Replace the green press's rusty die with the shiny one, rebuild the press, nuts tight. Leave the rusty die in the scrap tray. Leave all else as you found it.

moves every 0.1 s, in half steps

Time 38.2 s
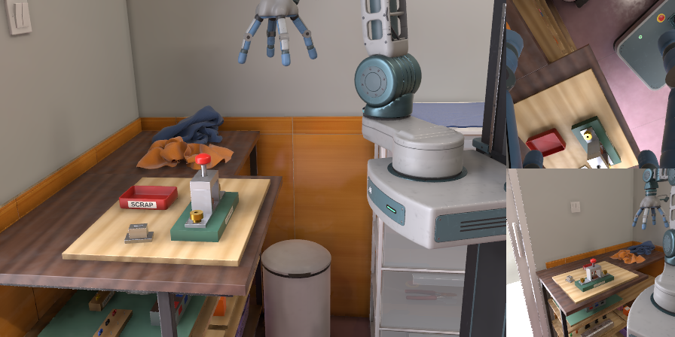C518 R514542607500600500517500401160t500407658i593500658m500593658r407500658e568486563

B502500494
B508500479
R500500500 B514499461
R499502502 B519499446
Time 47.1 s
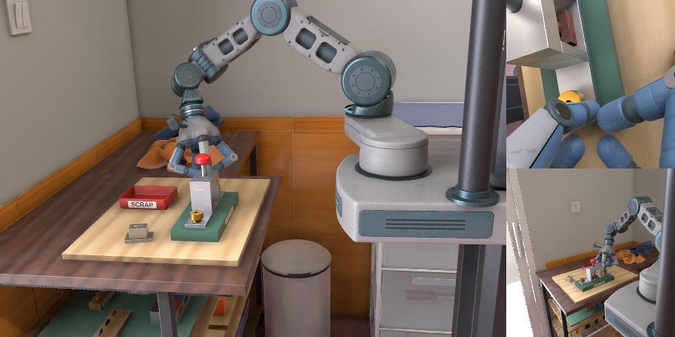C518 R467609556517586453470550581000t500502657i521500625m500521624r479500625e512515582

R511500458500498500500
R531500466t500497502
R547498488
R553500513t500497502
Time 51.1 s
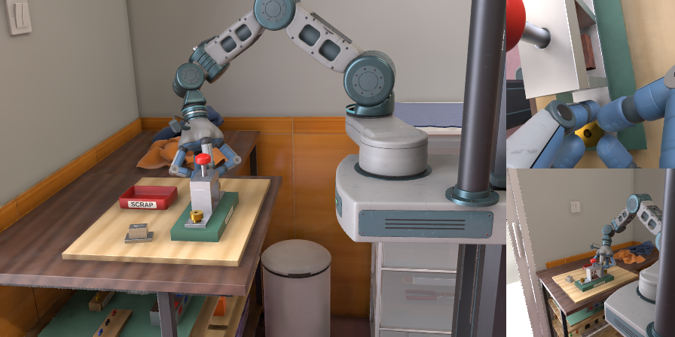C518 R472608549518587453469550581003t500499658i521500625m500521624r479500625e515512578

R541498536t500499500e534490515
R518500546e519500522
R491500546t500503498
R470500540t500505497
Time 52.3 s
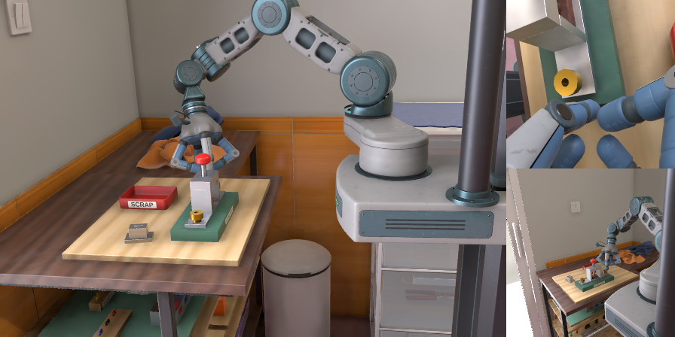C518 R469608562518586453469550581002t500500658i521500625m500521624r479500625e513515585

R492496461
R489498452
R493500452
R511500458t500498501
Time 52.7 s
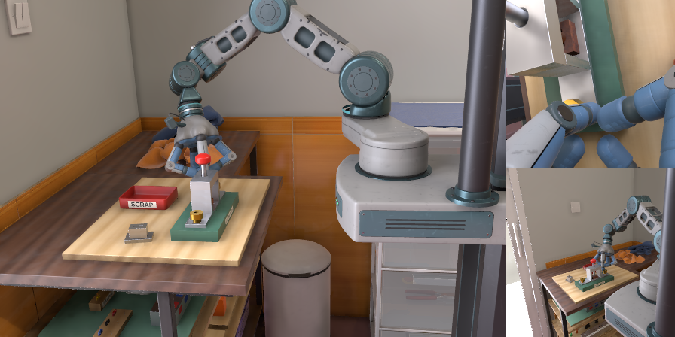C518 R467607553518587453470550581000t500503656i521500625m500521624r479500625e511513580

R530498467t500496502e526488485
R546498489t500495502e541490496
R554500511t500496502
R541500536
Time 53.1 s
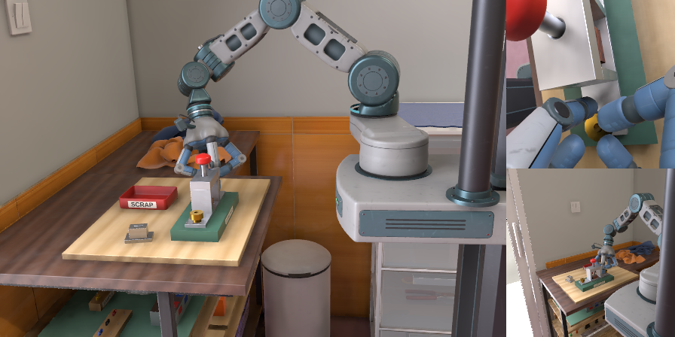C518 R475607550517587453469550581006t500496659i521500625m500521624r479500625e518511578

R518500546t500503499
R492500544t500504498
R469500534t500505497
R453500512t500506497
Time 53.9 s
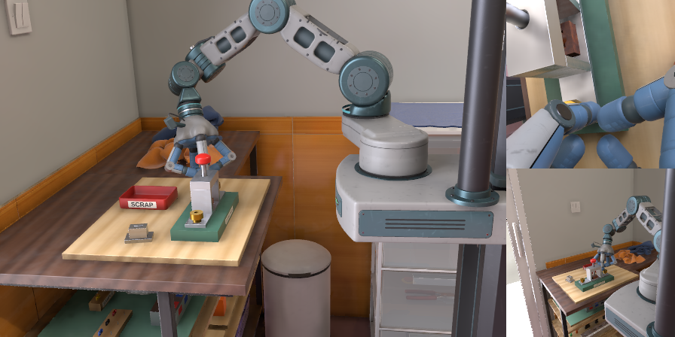C518 R467607553518586453470550581000t500503656i521500625m500521624r479500625e511513580

R530498470t500498502
R544498491t500497502
R548500513t500498501e544488505
R537500533e538500516
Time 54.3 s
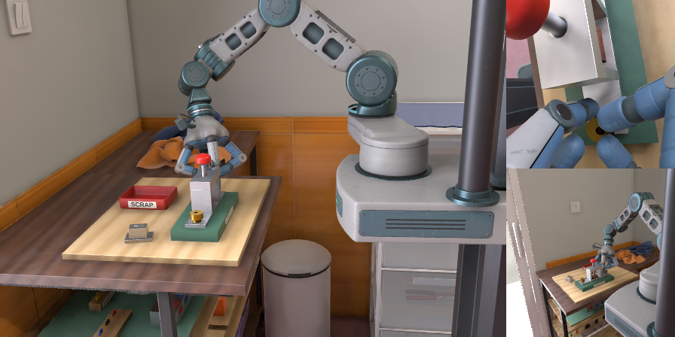C518 R475607550517587453469550581004t500498659i521500625m500521624r479500625e518510578

R519500544
R491500541t500502499
R469500534
R460500530
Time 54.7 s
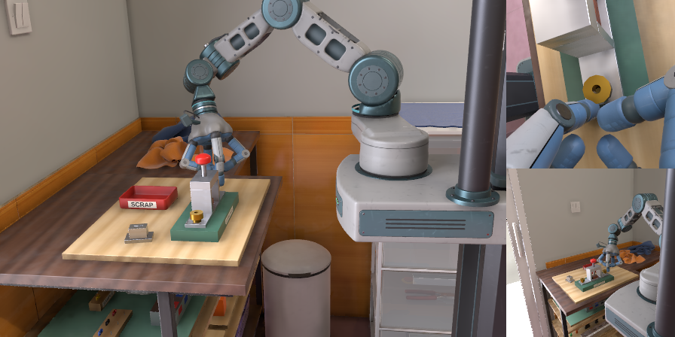C518 R474607559517586453469550581002t500500658i521500625m500521624r479500625e518512583

R464502528
R477500517
hold
hold
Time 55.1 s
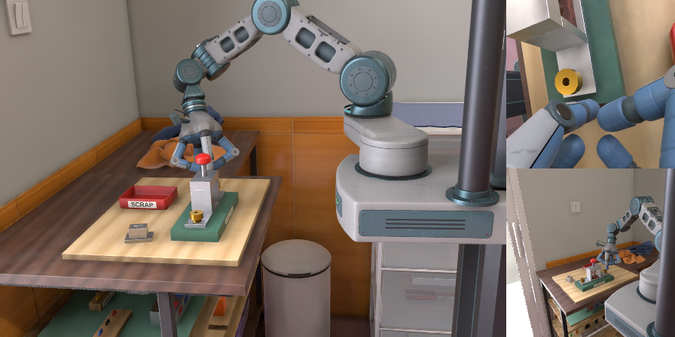C518 R469607562518586453470550581002t500500658i521500625m500521624r479500625e513515585

hold
R496482499514500505500
R488464496527498511500
R469452484538486516500
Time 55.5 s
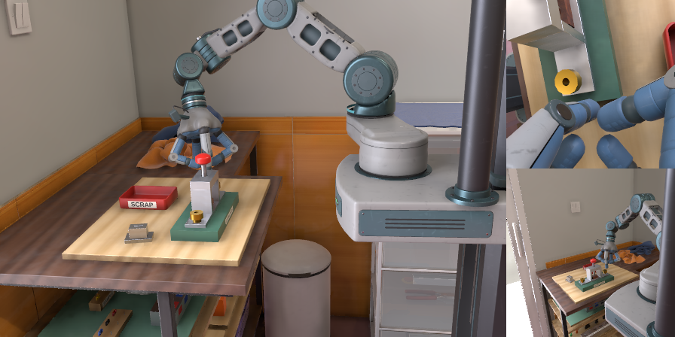C518 R468604562514591461467541585002t500500658i521500625m500521624r479500625e517510580

R448454476544474518500
R439464464540462520500
R445474453533452520500
R453484449527444518500e493502437
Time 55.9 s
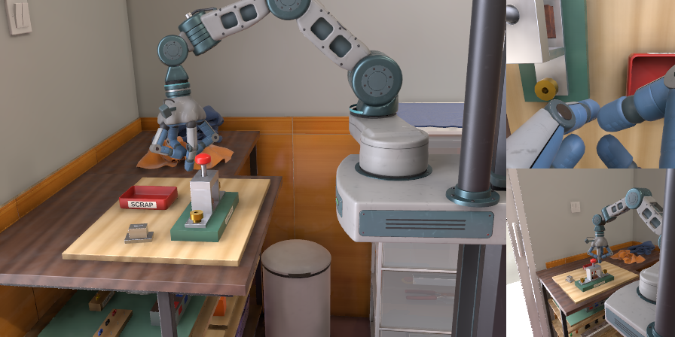C518 R456596556507599490442512580002t500500658i521500625m500521624r479500625e519506565

R457494447518440516500e493504447
R464500445512436511500e485506456
R471502443505436506500e477508465
R475506441502436501500e475510471
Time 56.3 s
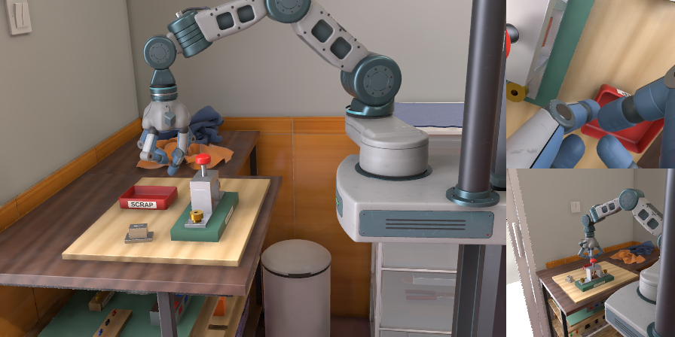C518 R449595545500600500412500547002t500500658i521500625m500521624r479500625e516507556

R482508441500436497500e473514472
R486512442499436494500
R490512440499438492500
R496514439500438487500
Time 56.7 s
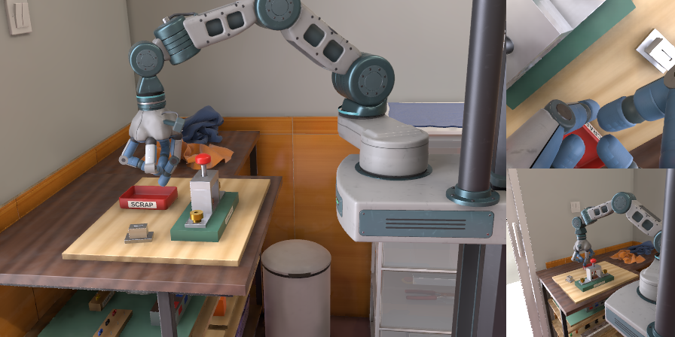C518 R446597532504600500400504501002t500500658i521500625m500521624r479500625e509510550

R499514439502440484500
R504516438505440481500
R512518438509440479500
R520520437513442477500
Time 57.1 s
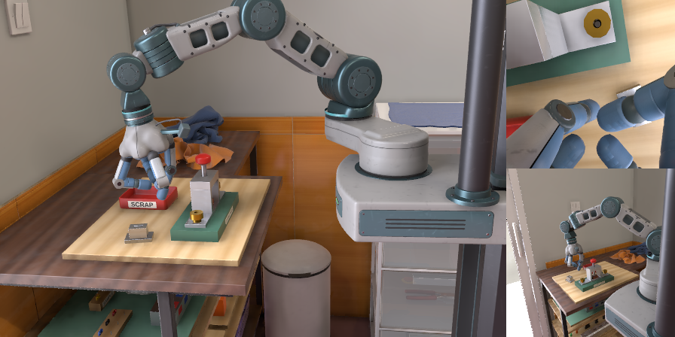C518 R447601519517598508411518458002t500500658i521500625m500521624r479500625e500514539

R526522437515446476500
R535524441519452475500
R543526447524458475500
R542526461523472480500
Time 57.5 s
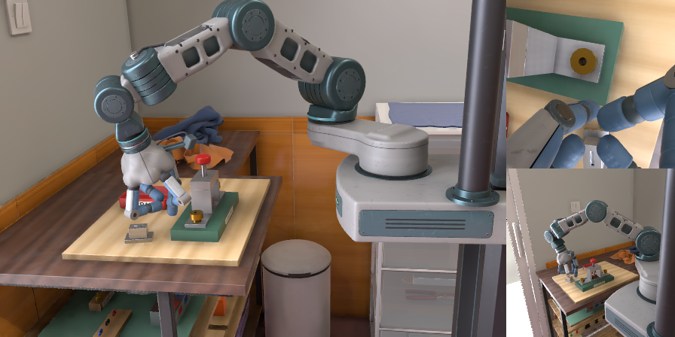C518 R454606507528592528437540433002t500500658i521500625m500521624r479500625e493517519

R535524477519484485500
R520514493512494491500
R507504498
hold
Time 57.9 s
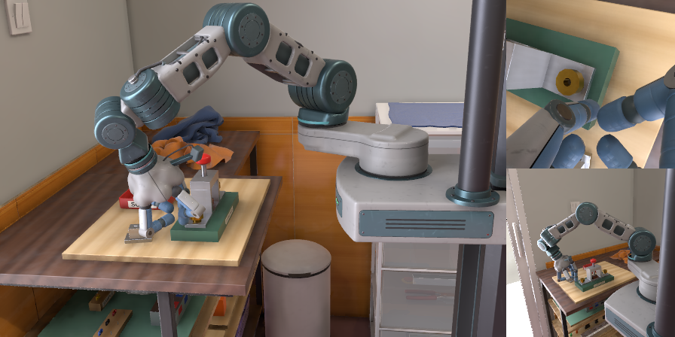C518 R459609504532587538445550433002t500500658i521500625m500521624r479500625e491518510

hold
R521502506
R542500511
R549498515
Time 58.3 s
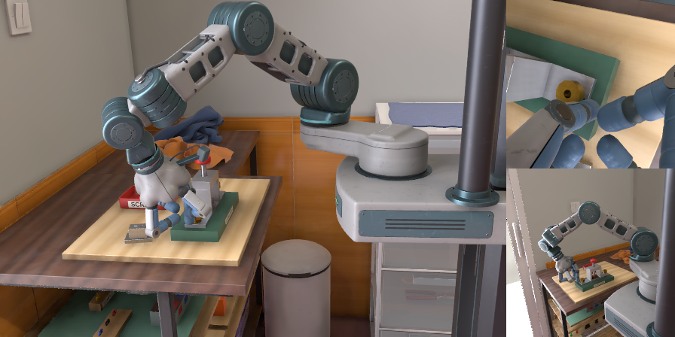C518 R463609506532587539445550433002t500500658i521500625m500521624r479500625e494517512

R544500515e535494529
R531502531t500496502e525494529
R513500545t500496502e511492528
R487500548t500495502e494494521
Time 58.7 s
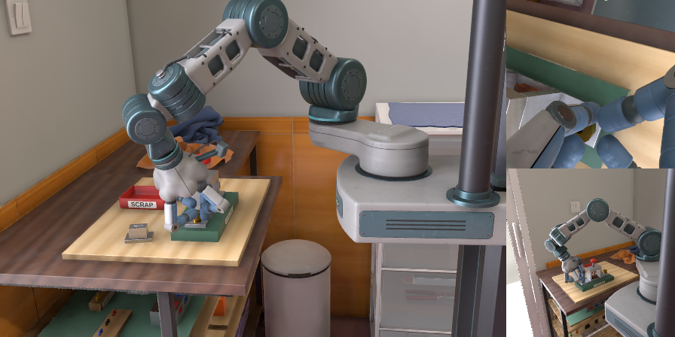C518 R470609511532587539445550433001t500501657i521500625m500521624r479500625e500515518

R461500541t500496502e476502509
R450500517500500500500
R453498492t500502499
R470500470t500503499
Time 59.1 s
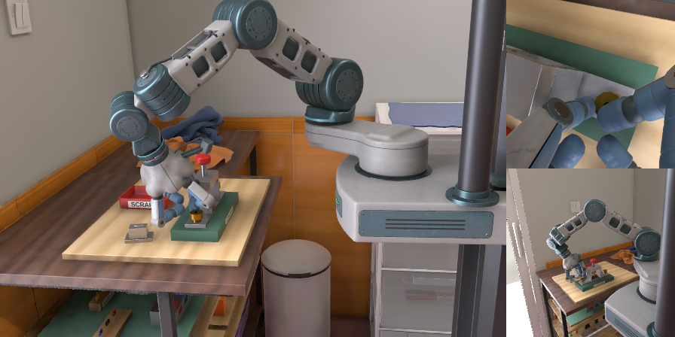C518 R462608515532587538445550433006t500496659i521500625m500521624r479500625e494516517

R487500458t500504498
R512500454
R538500456t500505497
R551500479
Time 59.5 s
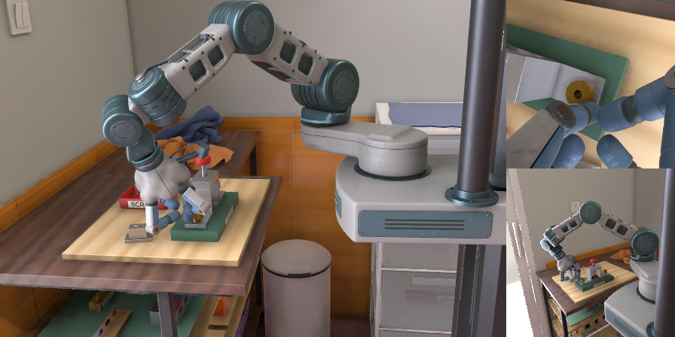C518 R463609507532587539445550433000t500503656i521500625m500521624r479500625e495517513

R547500508
R529500532t500498501
R512500544
R486500545t500496503
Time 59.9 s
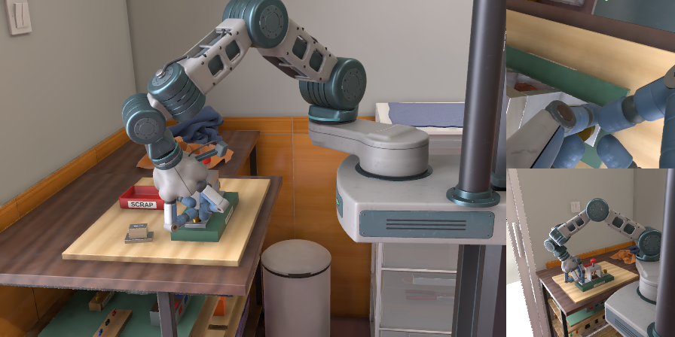C518 R470608510532586539446550433000t500504655i521500625m500521624r479500625e500515517

R462500544t500495503
R449500521
R452500494
R470500470t500502499
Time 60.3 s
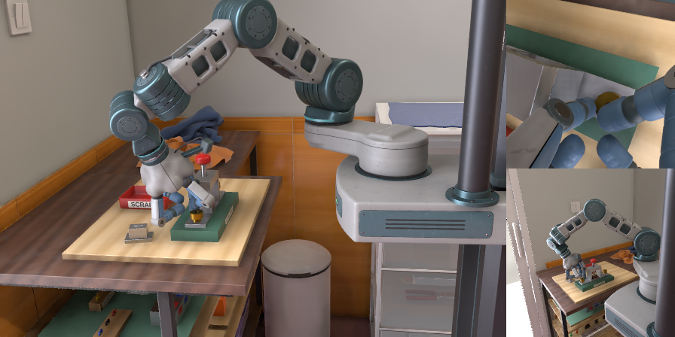C518 R462608515532587538445550433005t500497659i521500625m500521624r479500625e494516517

R488500456e487518468
R513498457t500503498
R537498458t500504498
R553500477
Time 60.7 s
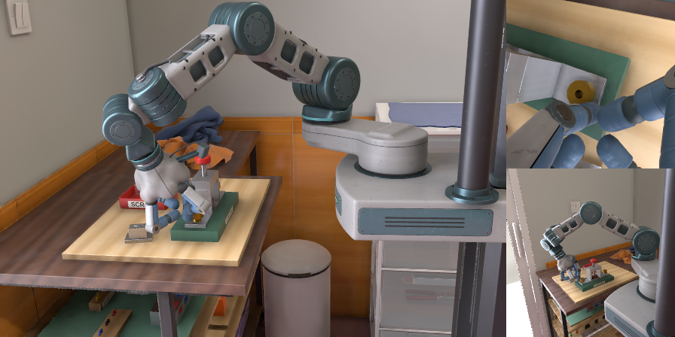C518 R463608507532587539445550433000t500503656i521500625m500521624r479500625e495518513

R548500506t500497502
R529500532
R512500544t500496502
R487500548t500495502
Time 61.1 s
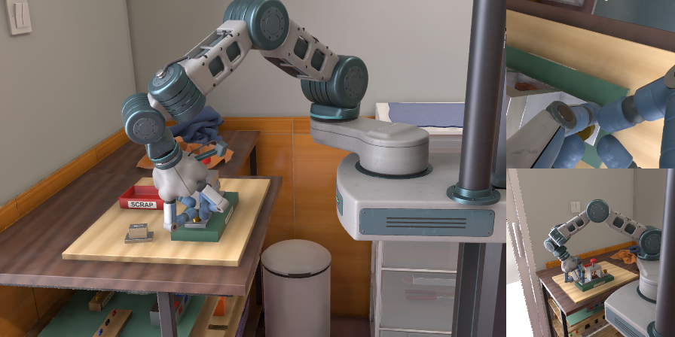C518 R470608510532586539445550433000t500502657i521500625m500521624r479500625e500516517

R462500544t500496502
R450500520
R453500492
R470500470t500503499
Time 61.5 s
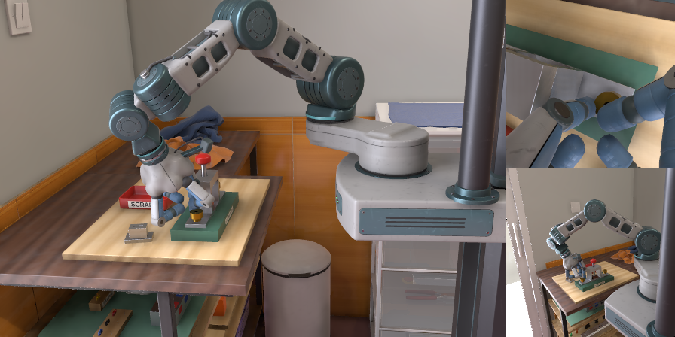C518 R462608515532587538445550433006t500496659i521500625m500521624r479500625e494516517

R487500458t500504498
R513498457t500504498e509512479
R539498459
R551500479
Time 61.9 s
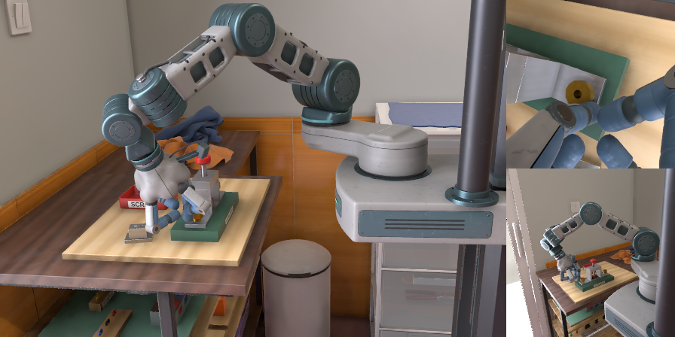C518 R463608507532587539445550433000t500503656i521500625m500521624r479500625e495518513

R547498508
R529500532t500498501
R513500545t500496502
R488500549t500495503
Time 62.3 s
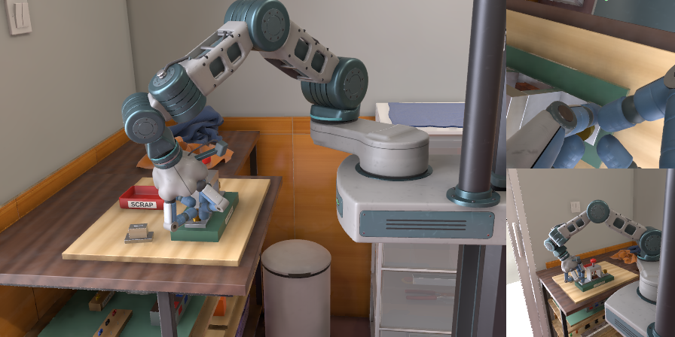C518 R470608510532586539446550433000t500503656i521500625m500521624r479500625e501517517

R462500544t500495502
R450500520
R453500492
R469500471t500502499
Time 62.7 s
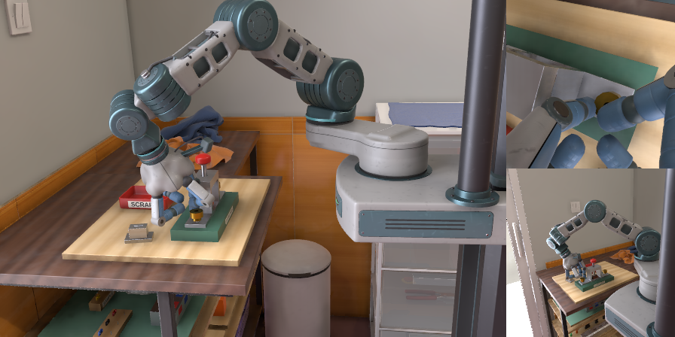C518 R462608515532587538445550433006t500496659i521500625m500521624r479500625e494517517

R483500457
R493500450t500503499
R500500447t500504498
R499500464t500503499
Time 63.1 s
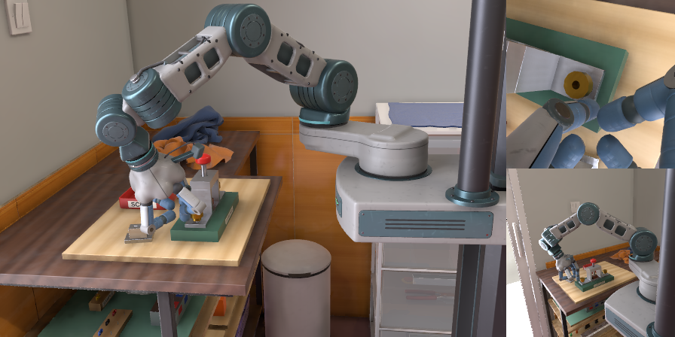C518 R459608507532587539445550433003t500499658i521500625m500521624r479500625e492519510

Rt500501500
hold
hold
R520500507e521506516
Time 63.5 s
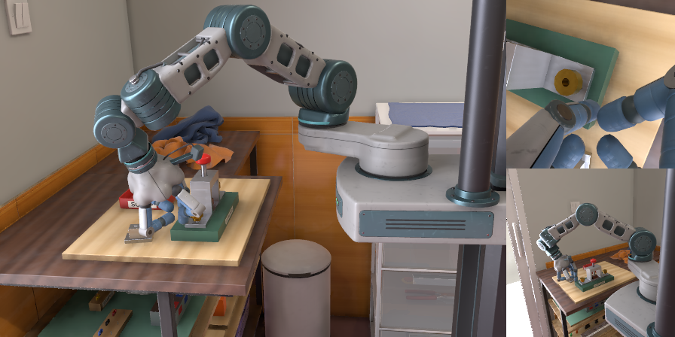C518 R459608504532587539445550433002t500500658i521500625m500521624r479500625e491519509

R539498515
R550498517
R545498517
R531500531t500496502
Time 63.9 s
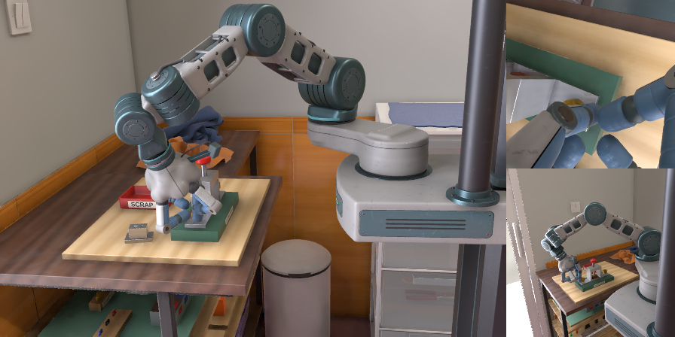C518 R468608507531587539445550433000t500504656i521500625m500521624r479500625e499519515

R513500545
R487500548
R460500543t500496502
R451500518
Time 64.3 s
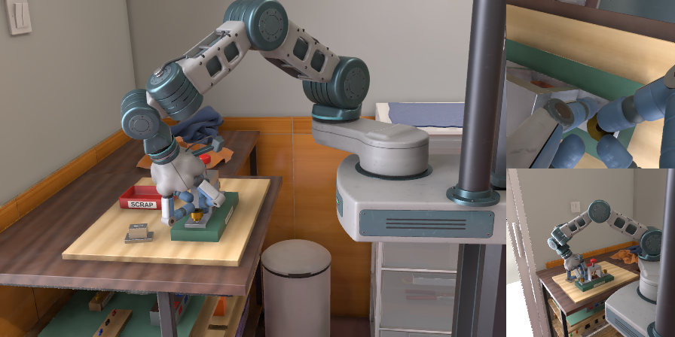C518 R467608516532587538445550433005t500497659i521500625m500521624r479500625e499517519

R453500492t500501499
R469500471t500502499
R487500458t500503498
R513500457
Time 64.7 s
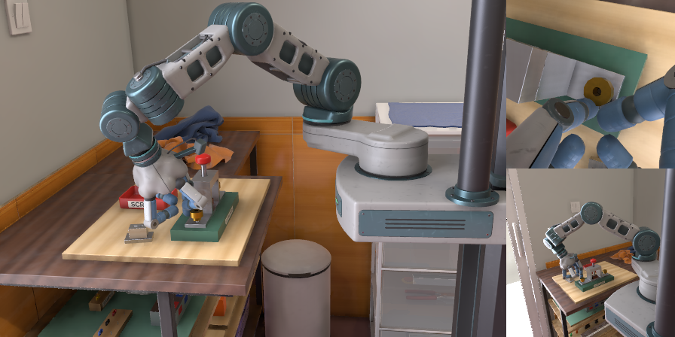C518 R459608512532587538444550433004t500498659i521500625m500521624r479500625e493518514

R537500461t500503498
R550498480
R548498506t500498501e540502520
R531500531
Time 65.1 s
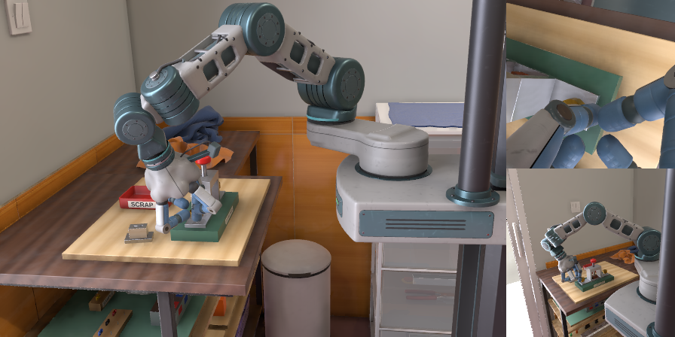C518 R468608507531587539445550433000t500504655i521500625m500521624r479500625e499519515

R513500545t500495503
R488500549t500494504
R462500547t500493504
R447500523t500500501
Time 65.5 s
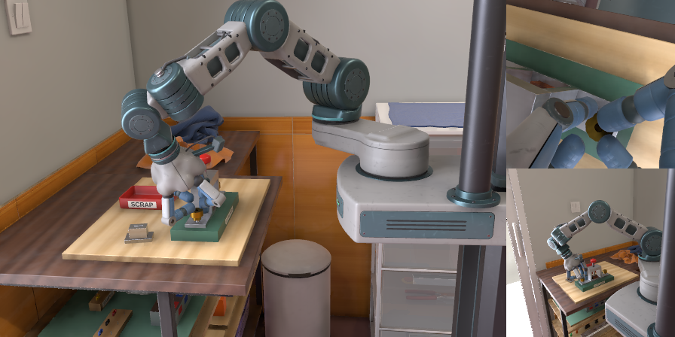C518 R467608516532587538445550433006t500496659i521500625m500521624r479500625e499517519

R452500494
R470500470t500502499
R490500460t500503498
R514500458t500501499
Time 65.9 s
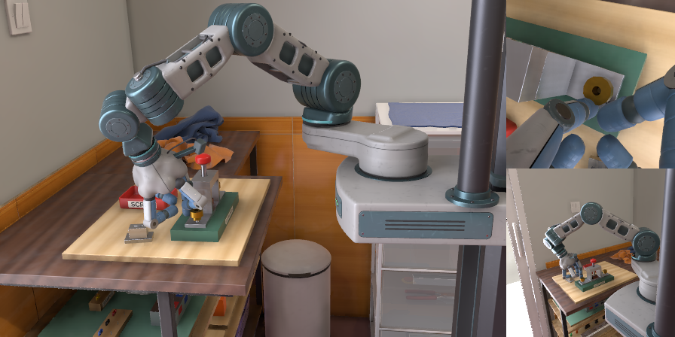C518 R460608511532587538445550433003t500499658i521500625m500521624r479500625e493518514

R536498462t500502499
R548500483t500499501
R546500509t500499500e541506521
R531500531e528500529
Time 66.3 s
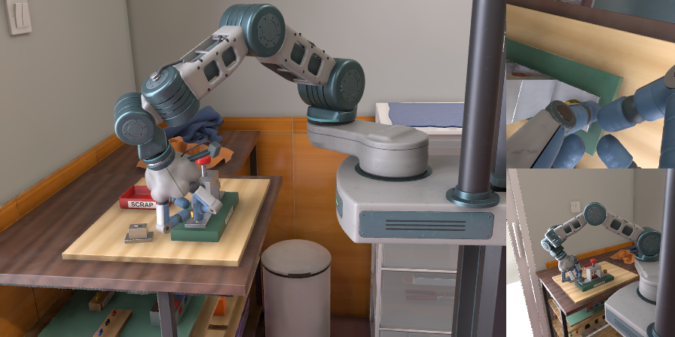C518 R468607507531587539445550433000t500502657i521500625m500521624r479500625e500519515

R513498542t500498501e517492530
R487500543
R465500536
R454500515
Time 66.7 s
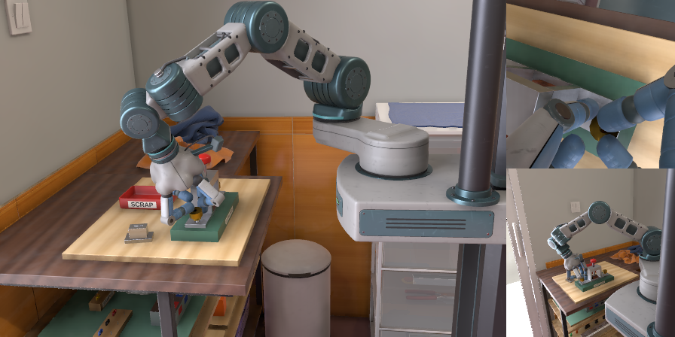C518 R466607516532587538445550433004t500498659i521500625m500521624r479500625e499518519

R456500492
R472500471
R487500458t500501499
R493500452
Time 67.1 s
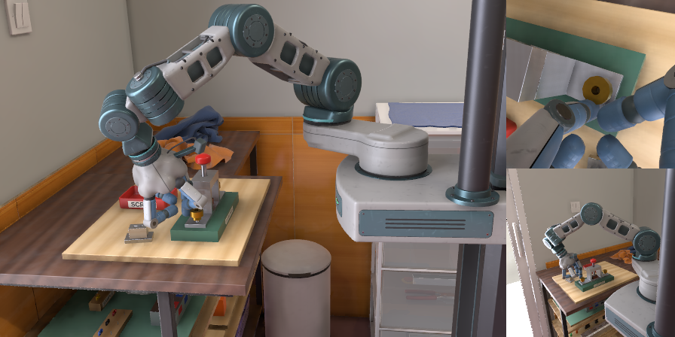C518 R460607511532587538445550433002t500500657i521500625m500521624r479500625e493519514

R496500452
R497500470
hold
hold
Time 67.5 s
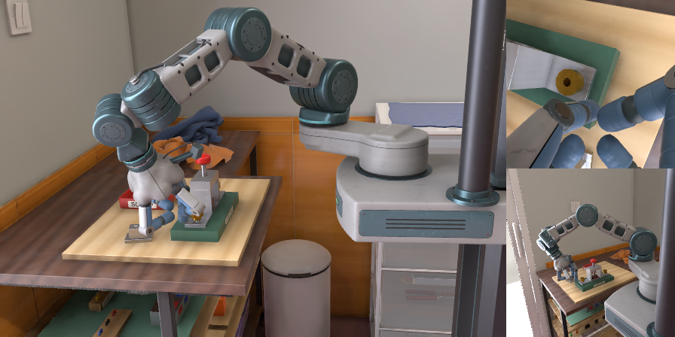C518 R459607504532587539445550433002t500500657i521500625m500521624r479500625e492520509

hold
hold
hold
Re496484502
